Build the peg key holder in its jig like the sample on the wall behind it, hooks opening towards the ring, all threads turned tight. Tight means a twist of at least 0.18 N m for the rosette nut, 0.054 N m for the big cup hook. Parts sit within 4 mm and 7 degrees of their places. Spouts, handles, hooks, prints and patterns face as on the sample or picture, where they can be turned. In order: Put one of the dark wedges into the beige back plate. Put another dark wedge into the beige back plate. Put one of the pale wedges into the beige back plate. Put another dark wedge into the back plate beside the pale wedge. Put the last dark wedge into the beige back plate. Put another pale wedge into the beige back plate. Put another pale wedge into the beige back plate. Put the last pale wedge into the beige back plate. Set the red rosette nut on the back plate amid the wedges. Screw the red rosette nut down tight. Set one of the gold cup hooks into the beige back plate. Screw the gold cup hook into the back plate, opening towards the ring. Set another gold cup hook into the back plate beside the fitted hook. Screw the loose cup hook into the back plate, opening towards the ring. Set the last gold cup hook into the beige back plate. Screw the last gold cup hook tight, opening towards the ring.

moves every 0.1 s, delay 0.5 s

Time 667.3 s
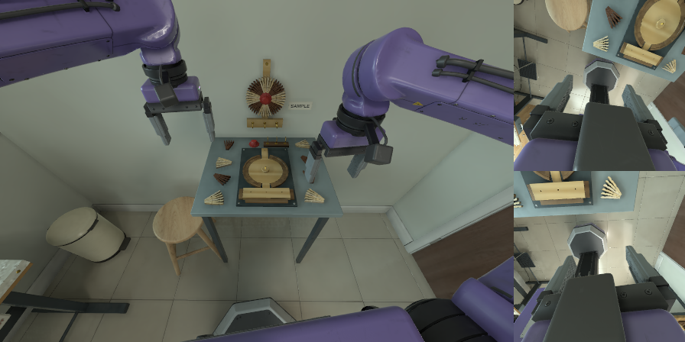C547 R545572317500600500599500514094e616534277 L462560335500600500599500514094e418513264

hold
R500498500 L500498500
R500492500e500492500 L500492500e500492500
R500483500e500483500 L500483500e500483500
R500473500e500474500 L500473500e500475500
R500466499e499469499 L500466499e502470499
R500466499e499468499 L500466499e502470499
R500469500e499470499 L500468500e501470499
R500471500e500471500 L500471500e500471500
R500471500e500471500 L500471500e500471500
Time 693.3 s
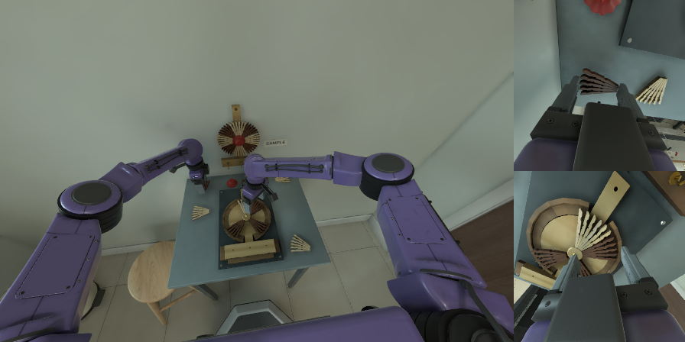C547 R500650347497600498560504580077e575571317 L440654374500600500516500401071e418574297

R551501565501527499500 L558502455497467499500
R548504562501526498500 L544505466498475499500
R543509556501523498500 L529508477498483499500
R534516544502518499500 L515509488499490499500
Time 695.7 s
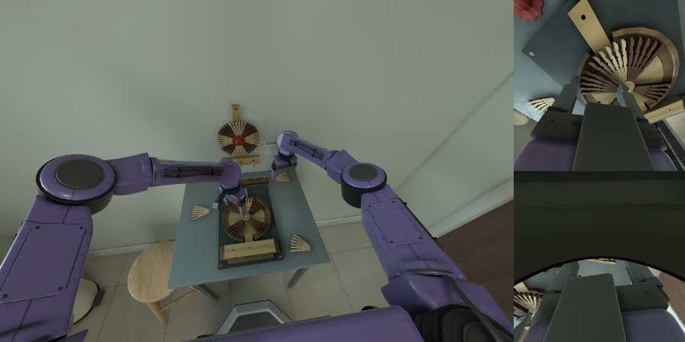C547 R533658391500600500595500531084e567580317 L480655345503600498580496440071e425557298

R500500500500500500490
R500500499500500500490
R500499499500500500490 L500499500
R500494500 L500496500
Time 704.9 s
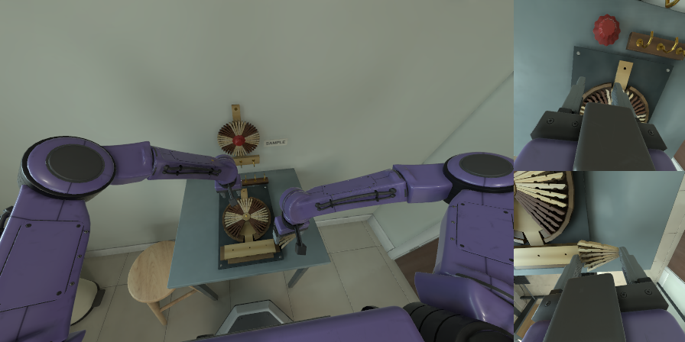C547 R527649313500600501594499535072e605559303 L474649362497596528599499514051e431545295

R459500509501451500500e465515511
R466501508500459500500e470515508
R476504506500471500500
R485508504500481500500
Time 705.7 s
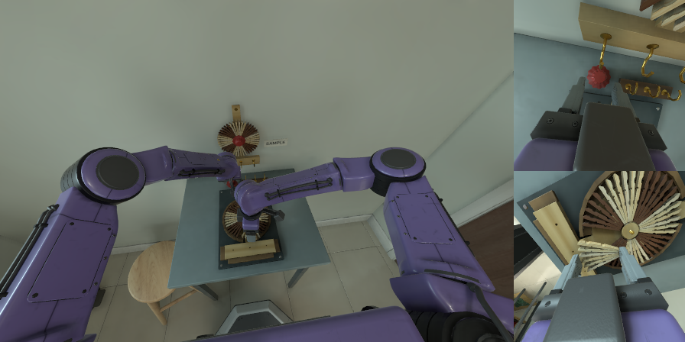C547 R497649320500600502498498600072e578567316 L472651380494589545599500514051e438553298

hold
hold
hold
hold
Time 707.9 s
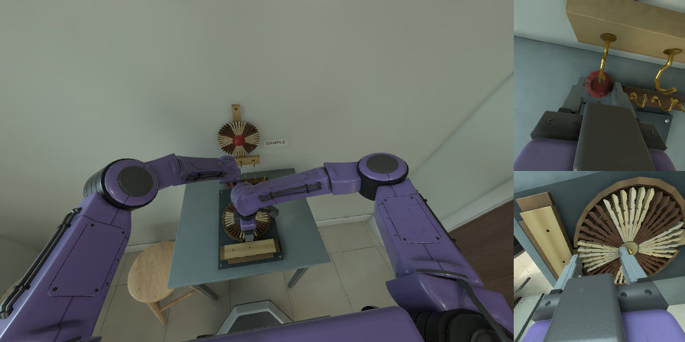C547 R494656323499600502486498599072e573572317 L471659384494589545599500514051e440561300

R500493499
R500486500e504496500
R501480501500501500500 L500499500
R507476503500505500500 L500496500
R514474506500511500500 L501492499
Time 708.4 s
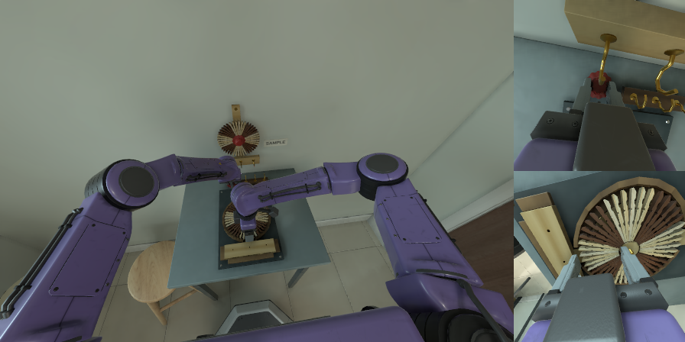C547 R494656323500600502486498599076e573572317 L471659384494589545599500514031e440562300

R527474512500521501500 L502485495e496487497
R540477518499531501500 L505479487e495478495
R555484524499541501500 L512473472e500462490
R565489529499549500500 L520471456e506450485
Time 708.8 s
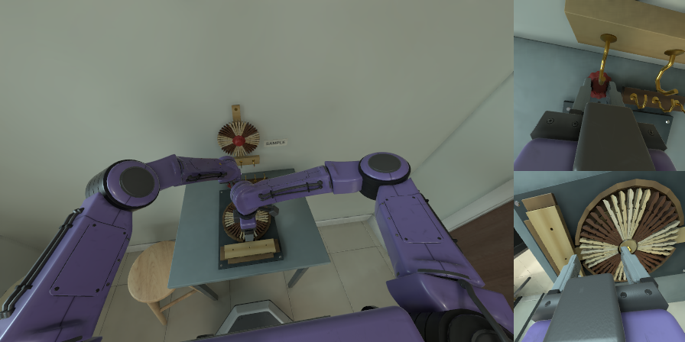C547 R494653323499600502486498599077e574571317 L471660384494589545599500514031e440562300

R572495532499554500500 L527472439500499500500e516442479
R576498533499558500500 L531476426e524442474
R576500533499558500500 L532484419e532447470
R574500532499557500500 L531492419e531458472
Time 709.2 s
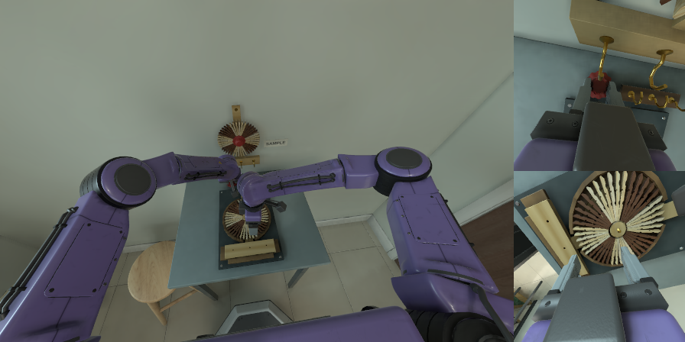C547 R501645326499600502505498600077e581566315 L472656383494589545599500514031e440558300

R568500530499552500500 L528498426e524471478
R559500527499545500500 L524501437e514483486
R546500521500535500500 L516503456e504493494
R533500515500525499500 L510502473e498499500
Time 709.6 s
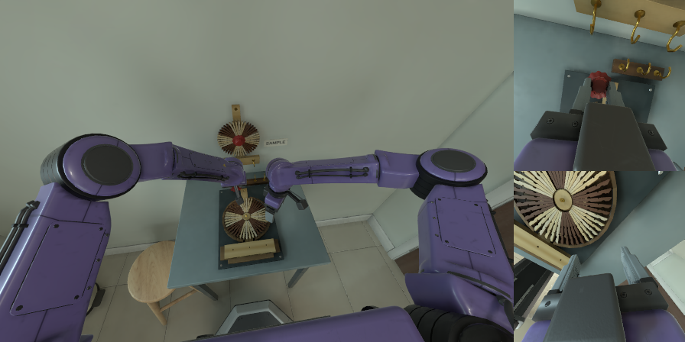C547 R522642336499600502557499582077e598562308 L479646367494589546599499514031e443541294

R519500509500515499500 Le496502502
hold
hold
L500501499
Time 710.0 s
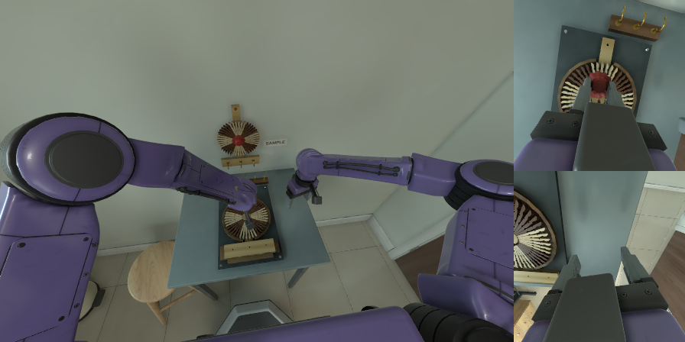C547 R544642346499600500593501536077e609561300 L489644344493589545599500515031e451529286

R500499500
hold
hold
hold
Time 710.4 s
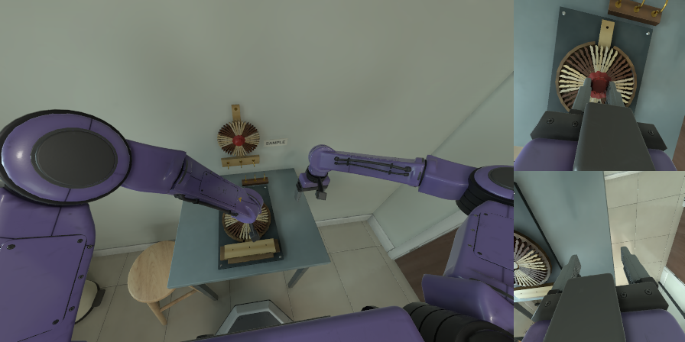C547 R553642350500600500599500515077e613562297 L491645337493589545599500515031e451529286

hold
L500501499
L501504498
L500507498
L500510499
L500510500e501508505
L500509500e497509507
L500508500e494510508
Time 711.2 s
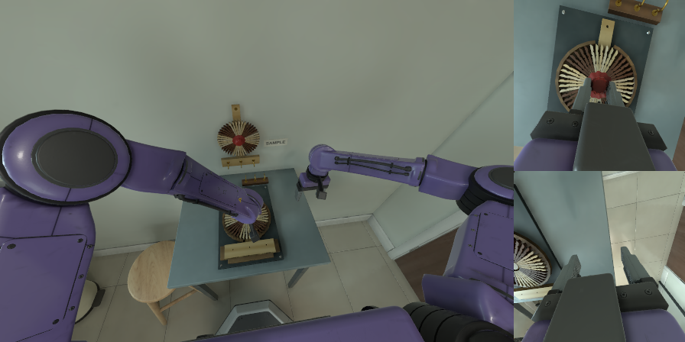C547 R553642350500600500599500514077e613561297 L491645336493589545599500515031e451529286

L500508500e493510508
L500507500e495509506
L500506500e498507504
L500508500e500506504
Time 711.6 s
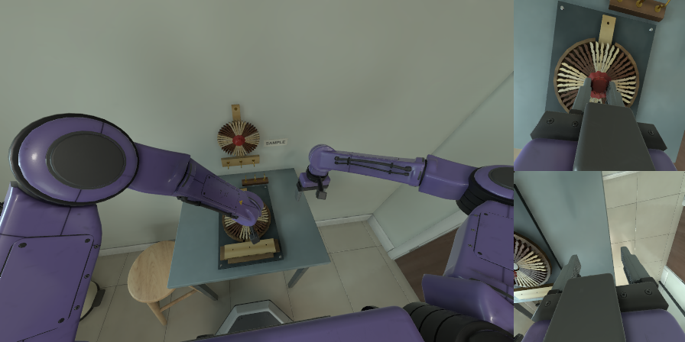C547 R553642350500600500599500514077e613561297 L491648336493589545599500515031e452531287

Le501505503
L500509500
L500509500499500500513
hold
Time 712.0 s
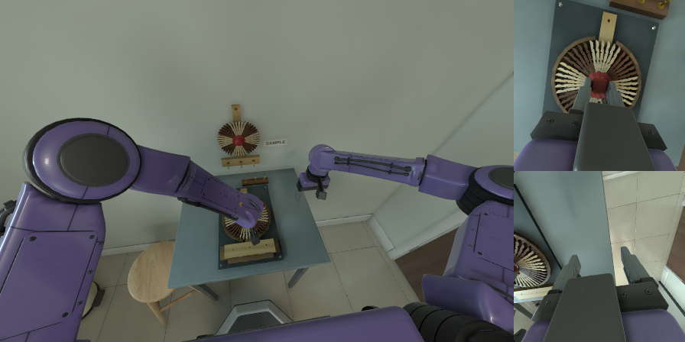C547 R553642350500600500599500514077e613561297 L492650336493589545599500515031e450533289

hold
hold
L500499498499499499500
L500499499497495497500
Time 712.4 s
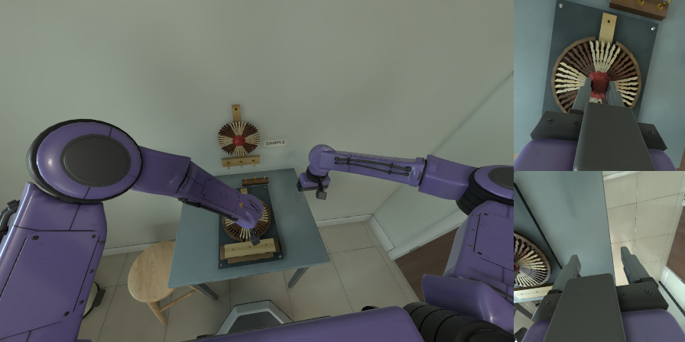C547 R553642350500600501599500514077e613562298 L492650337493588546599500515031e451534290

L500499500494489494500
L500499501490482490500
L499499500486476488500e474511509
L499499500481472488500
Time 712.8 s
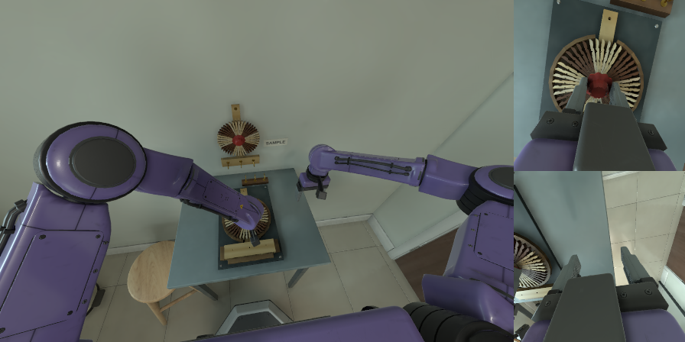C547 R553642350500600500599500514077e613561297 L492652336493589545599500515044e451535290

L499500500479471488500
L500502500478470490500
L501504500479470492500
L501504499482473494500e489522509
